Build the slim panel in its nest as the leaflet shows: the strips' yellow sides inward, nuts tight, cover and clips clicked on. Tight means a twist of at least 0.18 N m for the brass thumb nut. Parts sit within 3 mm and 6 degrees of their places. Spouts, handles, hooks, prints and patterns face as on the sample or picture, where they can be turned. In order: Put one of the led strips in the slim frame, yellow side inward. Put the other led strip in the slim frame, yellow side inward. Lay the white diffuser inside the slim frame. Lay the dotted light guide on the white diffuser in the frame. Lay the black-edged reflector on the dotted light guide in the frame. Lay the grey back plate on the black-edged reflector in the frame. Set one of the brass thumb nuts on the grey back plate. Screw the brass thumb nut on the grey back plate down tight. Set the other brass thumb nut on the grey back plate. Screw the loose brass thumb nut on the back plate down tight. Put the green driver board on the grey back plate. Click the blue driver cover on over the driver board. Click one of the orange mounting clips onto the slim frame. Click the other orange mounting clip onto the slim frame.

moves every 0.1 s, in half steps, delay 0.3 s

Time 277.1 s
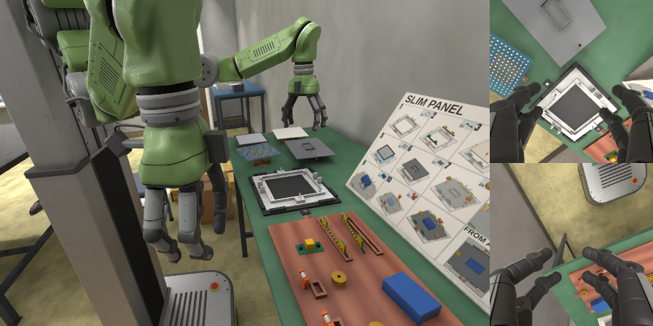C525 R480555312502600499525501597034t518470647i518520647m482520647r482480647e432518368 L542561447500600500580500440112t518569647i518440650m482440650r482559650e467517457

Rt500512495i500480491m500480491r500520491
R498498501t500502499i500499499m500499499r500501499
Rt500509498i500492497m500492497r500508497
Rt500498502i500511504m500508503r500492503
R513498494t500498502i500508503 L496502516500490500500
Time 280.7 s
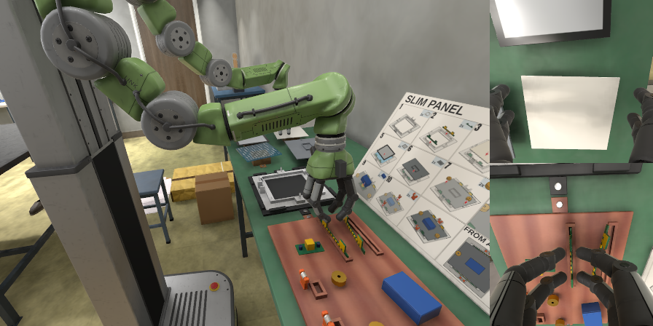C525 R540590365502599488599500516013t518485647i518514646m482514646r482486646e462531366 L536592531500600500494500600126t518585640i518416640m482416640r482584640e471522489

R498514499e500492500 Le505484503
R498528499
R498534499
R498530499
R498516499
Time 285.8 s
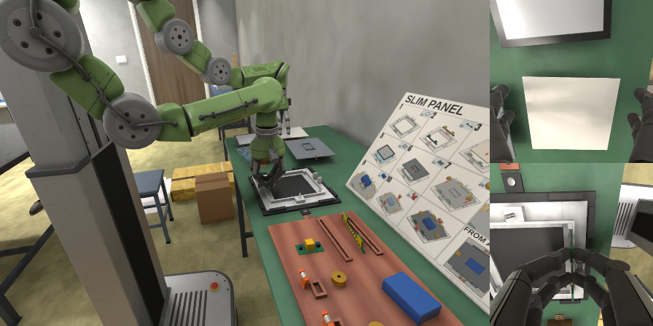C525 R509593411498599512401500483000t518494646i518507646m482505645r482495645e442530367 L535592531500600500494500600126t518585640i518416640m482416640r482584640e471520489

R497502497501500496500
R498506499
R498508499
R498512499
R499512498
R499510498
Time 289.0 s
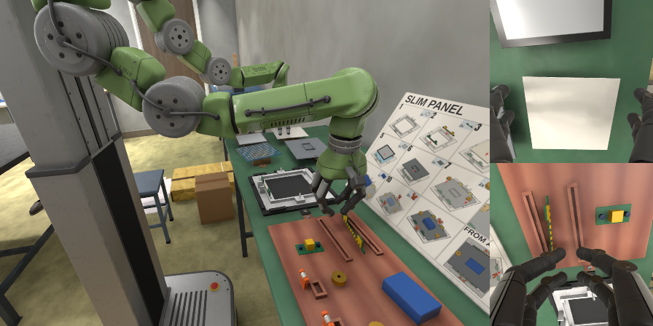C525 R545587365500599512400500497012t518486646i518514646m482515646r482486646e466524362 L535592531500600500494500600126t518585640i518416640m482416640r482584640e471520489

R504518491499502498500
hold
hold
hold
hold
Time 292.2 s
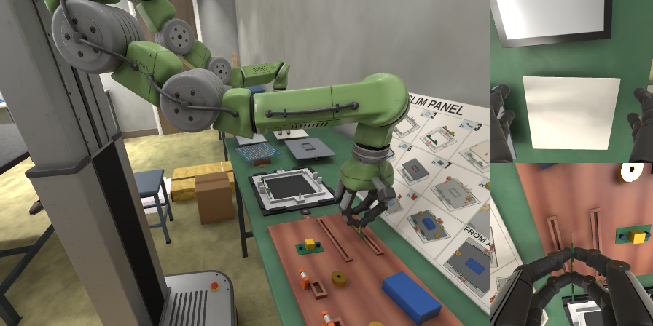C525 R553590359501599512400501498000t518495646i518508646m482504645r482495645e475521360 L535592531500600500494500600126t518585640i518416640m482416640r482584640e471520489

R487496614502492499500
R487496612502492499500
R487496612502492499500
R486500608502492499500
R489514591502492499500
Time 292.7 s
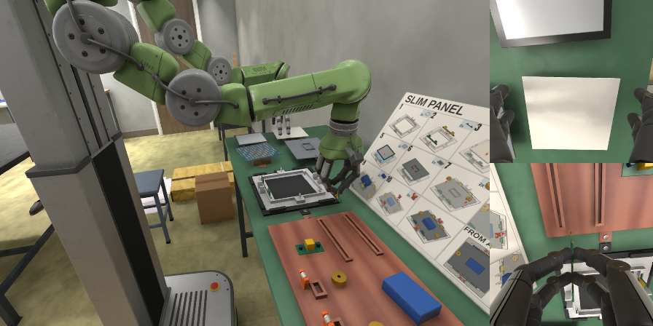C525 R550586390499599511400501491000t518495646i518508646m482504645r482495645e473522370 L535592531500600500494500600126t518585640i518416640m482416640r482584640e471520489

R492530565500494500500
R494536535
R497530511502498499500
R498518499
hold
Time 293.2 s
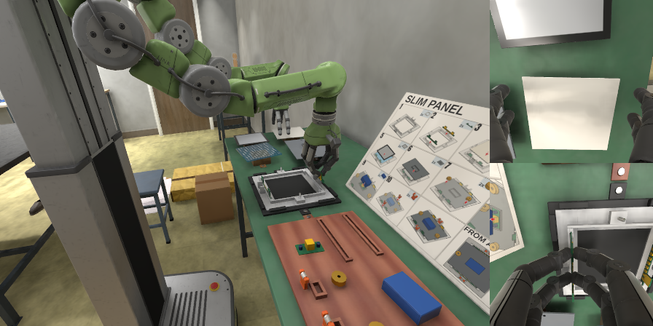C525 R547588414499599511401500484000t518495646i518508646m482504645r482495645e476520380 L535592531500600500494500600126t518585640i518416640m482416640r482584640e471520489

hold
hold
R499498498499500502500
R499500498497500505500
R499504498
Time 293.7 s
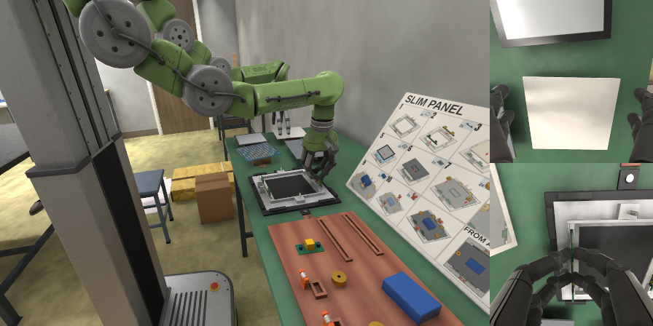C525 R547593417499599511401501483000t518495646i518508646m482504645r482495645e477521381 L535592531500600500494500600126t518585640i518416640m482416640r482584640e471520489

R499510498
R499512498
R497512497
R497510497
R498506499
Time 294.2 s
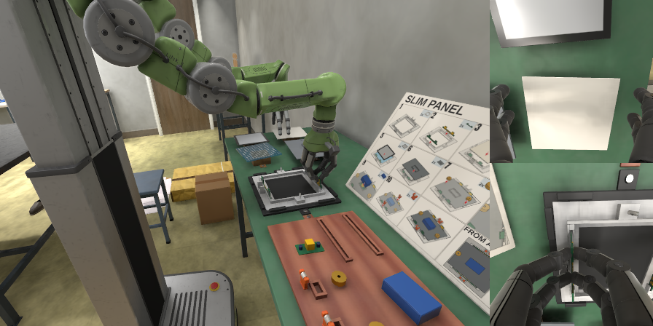C525 R547595417496599510401498483000t518495646i518508646m482504645r482495645e478519381 L535592531500600500494500600126t518585640i518416640m482416640r482584640e471520489

hold
hold
hold
Rt500510495i500485493m500486493r500514493
Rt500501500i500499500m500499500r500501500
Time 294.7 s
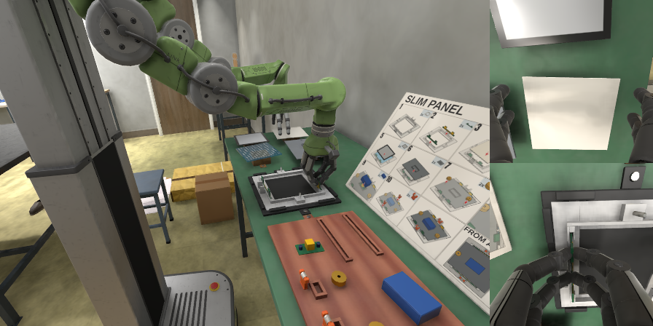C525 R547597417496599510401498483000t518495646i518508646m482504645r482495645e479520382 L535592531500600500494500600126t518585640i518416640m482416640r482584640e471520489

Rt500499500i500501500m500501500r500499500
Rt500499500i500501500m500501500r500499500
Rt500498499i500501499m500501499r500499499
R499496498t500498499i500502499m500502499r500498499
R497480497t500490499i500509499m500509500r500491500
R498462492500502500500t500486500i500513500m500515501r500485501
R493456469500510500500t500486500i500513500m500516501r500485501
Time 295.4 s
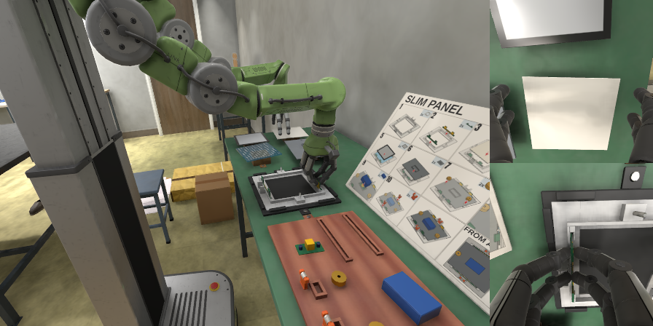C525 R547597417496599510401498483002t518492647i518510647m482507646r482492646e479520382 L535592531500600500494500600126t518585640i518416640m482416640r482584640e471520489

R490462438500518500500t500491501i500508501r500490501
R486478408500524500500
R484490388500528500500e464510454 Le502500501
R484498380498532501500
R484498380498532501500
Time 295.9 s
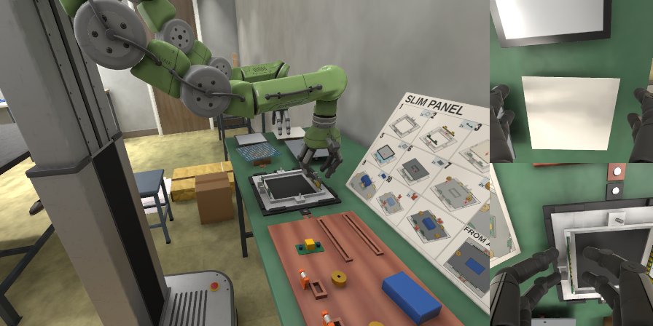C525 R546589411497599510401499490032t518476646i518524646m482523646r482477646e475521378 L535592531500600500494500600126t518585640i518416640m482416640r482584640e471520489

R482500380498532501500
R484498382498532499500
R484498380498532499500
R484498382498532501500
R482500380498532501500
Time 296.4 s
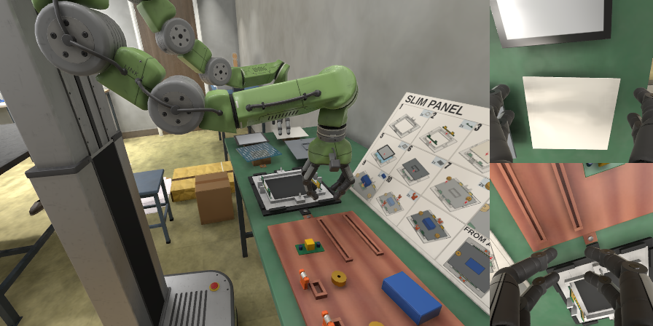C525 R543588381501599511402499518034t518475647i518525647m482525646r482475647e465524366 L535592531500600500494500600126t518585640i518416640m482416640r482584640e471520489

R482500382498530501500
R485498390498528499500
R486500402498526499500
R491514434498518501500
R494524466498510501500
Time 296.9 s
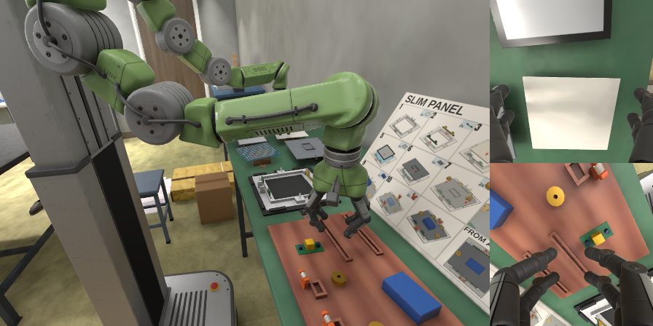C525 R538587349504599509411499545034t518475647i518525647m482525646r482475647e460525359 L535592531500600500494500600126t518585640i518416640m482416640r482584640e471520489

R497518488
hold
hold
hold
hold
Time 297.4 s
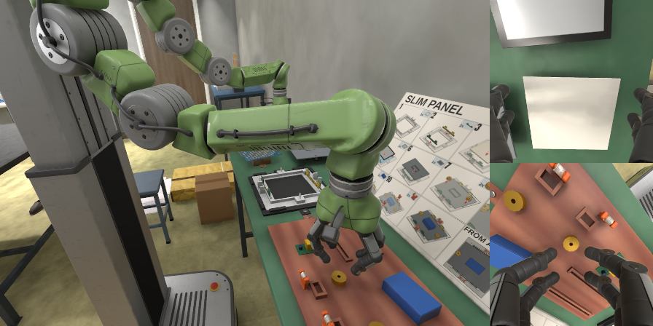C525 R537591334505600508418500558034t518475647i518525647m482525646r482475647e460526355 L535592531500600500494500600126t518585640i518416640m482416640r482584640e471520489

hold
L498512499
L499526498500498500500
L498532499
L500526500
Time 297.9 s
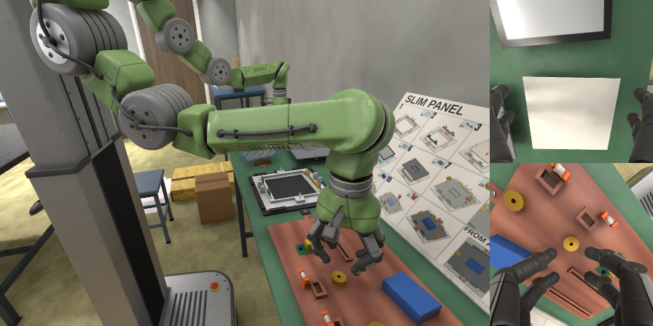C525 R537591334506600507418500557034t518475647i518525647m482525646r482475647e460526355 L535592531500600500494500600126t518585640i518416640m482416640r482584640e471520489

hold
L498502501
L498498499
hold
Lt500495503i500501501m500501501r500499501
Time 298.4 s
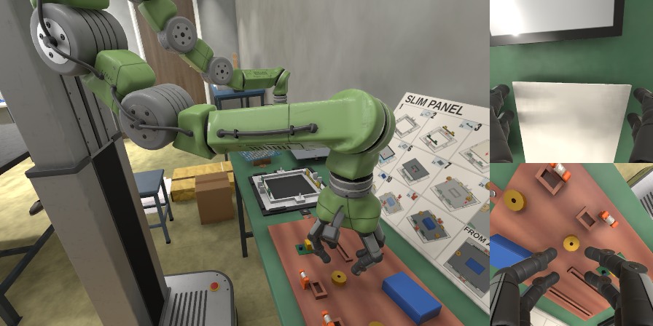C525 R537591334506600507418500557034t518475647i518525647m482525646r482475647e460526355 L536598531500600500493500600126t518585640i518416640m482416640r482584640e472520490

Lt500493505i500507505m500507505r500493505
Lt500494504i500509506m500509506r500491506
Li500505503m500505503r500495503
Lr500496502
Lt500488503i500521506m500521506r500479506
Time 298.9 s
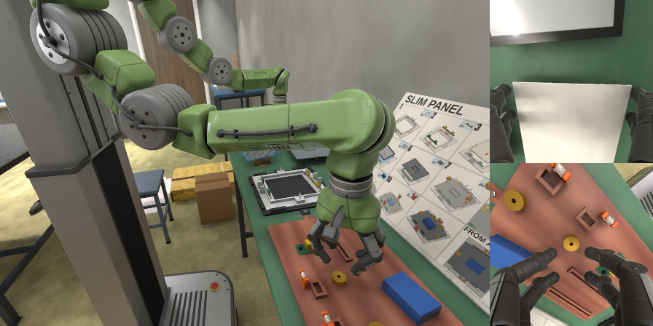C525 R537591334506600507418500557034t518475647i518525647m482525646r482475647e460526355 L535598531500600500493500600126t518580644i518419642m482419642r482581642e472520490

Lt500473506i500544508m500544508r500456508
Lt500461506i500562504m500562504r500438504
Li500561504m500561504
Lt500464506i500560504m500560504r500441504
Lt500468506i500554506m500554506r500447506
Lt500475506i500542507m500542507r500458507
Lt500483505i500531507m500531507r500470507
L498498499t500490503i500519506m500519506r500482506
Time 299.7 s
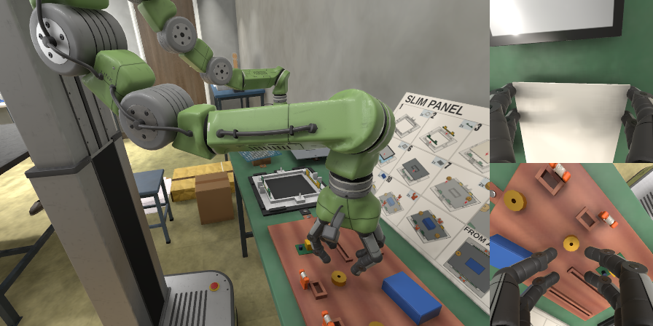C525 R537591334506600507418500557034t518475647i518525647m482525646r482475647e460526355 L535598531500600500493500600126t518576645i518424645m482424645r482576645e472520490

L498482499t500494502i500514505m500514505r500487505
L498466492t500495502i500510504m500510504r500489504
L493462460501500502500t500495501i500508503m500508503r500490503
L485472421499498504500t500496502i500507503m500507503r500491504
L479484392500496506500t500491503i500514505m500514505r500484505
L479492379500496506500t500483505i500525507m500525507r500473507
